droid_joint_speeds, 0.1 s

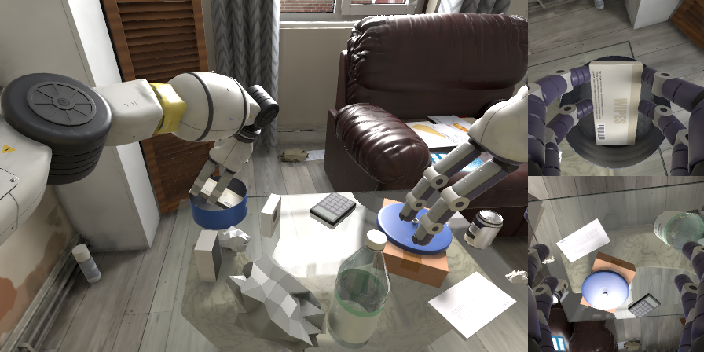R joints 125 51 -93 111 111 -100 -34, 631 -342 736, 0 0 -100, -8 100 0, 202, tips 29 -117 235, 29 116 235, -29 116 235, -29 -116 235. L joints 112 1 -127 45 -81 91 32, 977 263 525, 5 51 -86, 99 -11 0, 74, tips 29 49 234, 29 -50 234, -29 -49 234, -29 50 234. Torso joints 214. Camera 231 8 1083, 82 8 -56, 9 -100 0

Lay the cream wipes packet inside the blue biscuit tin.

[0.00, 0.00, 0.00, 0.00, 0.00, 0.00, 0.00, 0.00, 0.000, 0.000, 0.000, 0.000, 0.000, 0.000, 0.000, 0.000, 0.000, 0.000, 0.000, 0.000, -0.05, -0.02, -0.01, -0.02, -0.01, -0.03, 0.03, 0.71, 0.000, 0.000, 0.000, 0.000, 0.000, 0.000, 0.000, 0.000, 0.000, 0.000, 0.000, 0.000, 0.000]
